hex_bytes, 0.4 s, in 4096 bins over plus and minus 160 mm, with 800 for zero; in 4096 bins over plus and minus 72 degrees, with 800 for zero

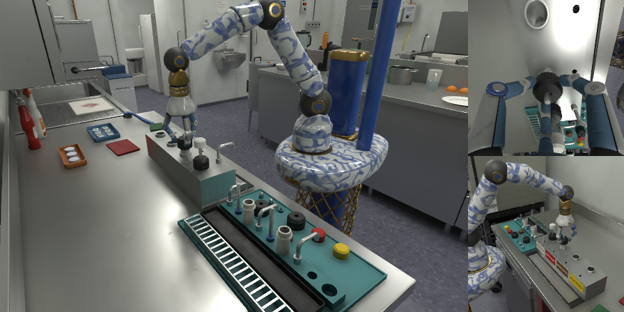R -169 369 901, 0 100 0, 100 0 -7, 43, tips 0 -26 146, 27 15 146, -28 15 146. Base. Camera 1429, 0 43 90, 100 1 0

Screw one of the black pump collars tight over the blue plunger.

7FB80190E800800800CC9800800800800800800800800800800800800
